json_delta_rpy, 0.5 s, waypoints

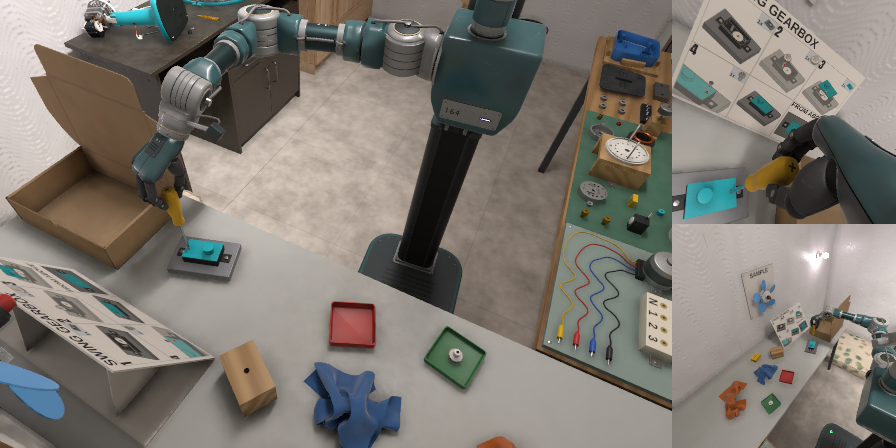R 545 -511 997, 0 -1 -100, 93 -36 0, 19, tips 16 27 124, 24 63 125, 6 60 125, -10 43 55, -22 41 50. Base. Camera 1000 -4 1645, -62 -20 -76, -36 93 5

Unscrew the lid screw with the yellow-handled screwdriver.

{"arm": {"position": {"x": -3.3, "y": 3.0, "z": 2.0}, "rotation": {"roll": -0.2, "pitch": 0.0, "yaw": -58.2}, "grip": 0.05, "thumb": {"thumb_x": 2.0, "thumb_y": 19.0, "thumb_z": -6.0}, "index": {"index_x": -3.2, "index_y": -15.6, "index_z": -5.3}, "middle": {"middle_x": 0.1, "middle_y": -3.3, "middle_z": -1.2}, "ring": {"ring_x": -0.3, "ring_y": -0.6, "ring_z": 0.4}, "little": {"little_x": 0.3, "little_y": 0.0, "little_z": 0.0}}, "base": {"forward": 0.7, "left": -0.5, "turn_left": 0.0}}
